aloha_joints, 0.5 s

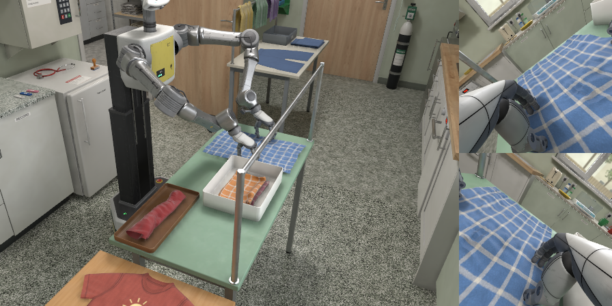R joints 71 48 -104 104 25 -55 105, 666 -145 836, 1 0 -100, 100 0 1, 52, tips 13 17 134, 25 85 135, 6 85 135, -12 85 131. L joints 87 38 -124 102 26 -49 124, 668 101 836, 2 0 -100, -100 0 -2, 51, tips 13 -17 134, 25 -85 136, 6 -85 135, -12 -85 131. Torso joints 762. Base. Camera 1198 -1701 1847, -32 80 -51, 92 39 4
[1.515, 0.666, -2.171, 1.774, 0.462, -0.861, 2.165, 0.50, 0.013, -0.017, 0.134, 0.025, -0.085, 0.136, 0.006, -0.085, 0.135, -0.012, -0.085, 0.131, 1.240, 0.831, -1.817, 1.811, 0.432, -0.968, 1.830, 0.50, 0.013, 0.017, 0.134, 0.025, 0.085, 0.135, 0.006, 0.085, 0.135, -0.012, 0.085, 0.131, 0.762, 0.000, 0.000, 0.000]

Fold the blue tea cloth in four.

[1.509, 0.663, -2.171, 1.768, 0.456, -0.860, 2.168, 0.40, 0.014, -0.022, 0.134, 0.025, -0.080, 0.136, 0.006, -0.079, 0.135, -0.012, -0.080, 0.131, 1.233, 0.827, -1.818, 1.803, 0.422, -0.967, 1.836, 0.40, 0.014, 0.022, 0.134, 0.025, 0.079, 0.135, 0.006, 0.080, 0.135, -0.012, 0.079, 0.131, 0.762, 0.000, 0.000, 0.000]
